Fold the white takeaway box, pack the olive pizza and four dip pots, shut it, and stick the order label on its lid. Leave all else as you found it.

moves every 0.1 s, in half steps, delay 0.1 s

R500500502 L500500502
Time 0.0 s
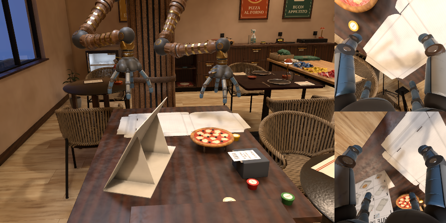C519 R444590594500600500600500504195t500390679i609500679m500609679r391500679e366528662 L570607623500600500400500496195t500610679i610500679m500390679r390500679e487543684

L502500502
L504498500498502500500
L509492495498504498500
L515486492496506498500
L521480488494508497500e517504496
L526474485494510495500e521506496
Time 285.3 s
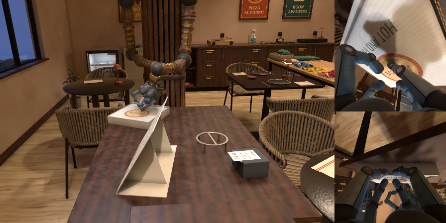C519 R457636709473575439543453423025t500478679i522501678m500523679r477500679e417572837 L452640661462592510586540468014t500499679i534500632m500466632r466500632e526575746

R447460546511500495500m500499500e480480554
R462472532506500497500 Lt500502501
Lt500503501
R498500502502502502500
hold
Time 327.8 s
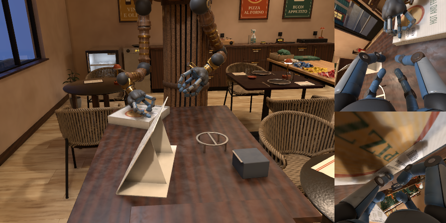C519 R465640630556573461573434481013t500502677i535500632m500534632r466500632e450592759 L518601632425557465467515593044t500532679i532500679m500468679r468500679e593564758

R513506530
R515504532t500496502
R515504530t500495503
R513504530
R513506530t500495503
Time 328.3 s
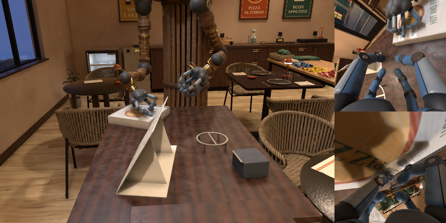C519 R468640637556573461573434481013t500502677i535500632m500534632r466500632e449593767 L518601632425557465467515593044t500532679i532500679m500468679r468500679e593564758

R515506530t500495503
R515506530t500494503
R513506530t500494503
R513506530t500493504
R515506532t500493504
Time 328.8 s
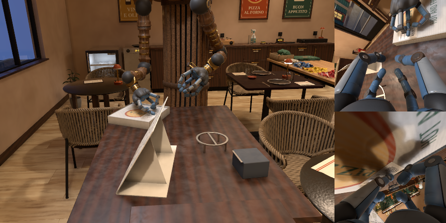C519 R471640644556573461573434481013t500502678i535500632m500534632r466500632e449593775 L518601632425557465467515593044t500532679i532500679m500468679r468500679e593564758

R515506532
R513506530t500495502
R508506517
Rt500492504
hold
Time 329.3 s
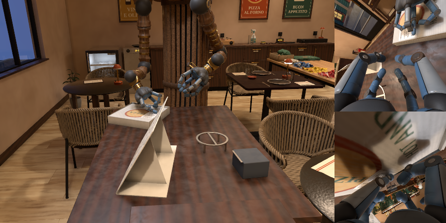C519 R473640650556573461573434481013t500502678i535500632m500534632r466500632e448592781 L518601632425557465467515593044t500532679i532500679m500468679r468500679e593564758

Rt500492504
Rt500491504
R500498504
R502490504
R502486504
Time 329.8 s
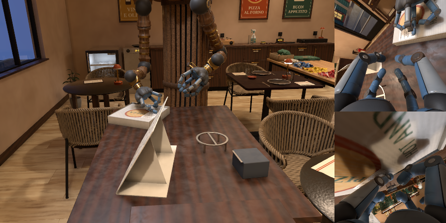C519 R474639650556573461573434481017t500498680i535500632m500534632r466500632e448592781 L518601632425557465467515593044t500532679i532500679m500468679r468500679e593564758

R498478504t500496502
R481456510500500502500t500503499
R462436516500500504500t500506497
R445438522497502508500t500506497
R433450525492504513500t500504498
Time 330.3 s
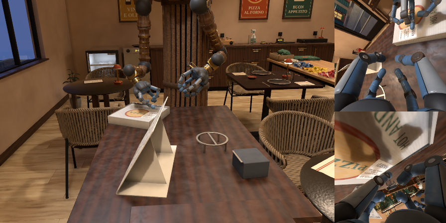C519 R466626654553575459575436481016t500498680i535500632m500534632r466500632e448592783 L518601632425557465467515593044t500532679i532500679m500468679r468500679e593564758

R424462528490504521500
R420468529489504525500
R420470529489506525500e490494539
R418472531489506525500
R418472531487506527500
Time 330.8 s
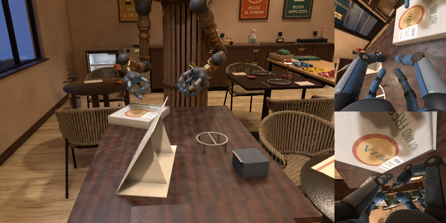C519 R446617660536579450585450483015t500500679i535500632m500534632r466500632e446591792 L518601632425557465467515593044t500532679i532500679m500468679r468500679e593564758

R422474528487506525500
R454486517492504515500
hold
R500504500
hold
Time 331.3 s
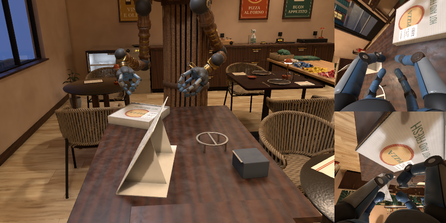C519 R432613664523579443591461483015t500500679i535500632m500534632r466500632e446590798 L518601632425557465467515593044t500532679i532500679m500468679r468500679e593564758

hold
hold
hold
hold
hold
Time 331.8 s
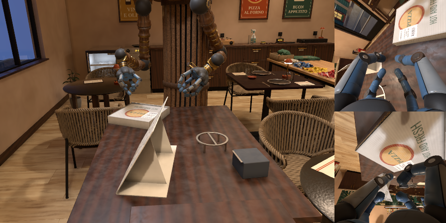C519 R433613664523579443591461483015t500500679i535500632m500534632r466500632e446590798 L518601632425557465467515593044t500532679i532500679m500468679r468500679e593564758

hold
hold
hold
hold
hold
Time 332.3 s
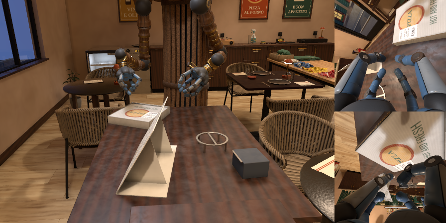C519 R433613664523579443591461483015t500500679i535500632m500534632r466500632e446590798 L518601632425557465467515593044t500532679i532500679m500468679r468500679e593564758

done
